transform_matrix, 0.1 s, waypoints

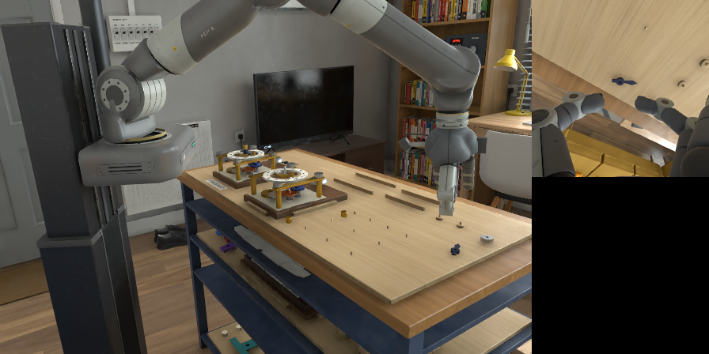R 736 -114 116, 4 -3 -100, 47 88 0, 39, tips 0 -33 158, 30 125 157, 0 30 160, -30 125 157. Base. Camera 357 -942 461, -1 95 -30, 100 -1 -5
matrix: -0.880 0.474 0.041 0.736 0.473 0.881 -0.025 -0.114 -0.048 -0.003 -0.999 0.116; gripper: 0.039; thumb: 0.000 -0.033 0.158; index: 0.030 0.125 0.157; middle: 0.000 0.030 0.160; ring: -0.030 0.125 0.157
base: 0.000 0.000 0.000

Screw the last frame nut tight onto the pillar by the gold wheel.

matrix: -0.873 0.481 0.082 0.787 0.479 0.877 -0.041 -0.097 -0.092 0.003 -0.996 0.095; thumb: 0.000 -0.034 0.158; ring: -0.030 0.124 0.158
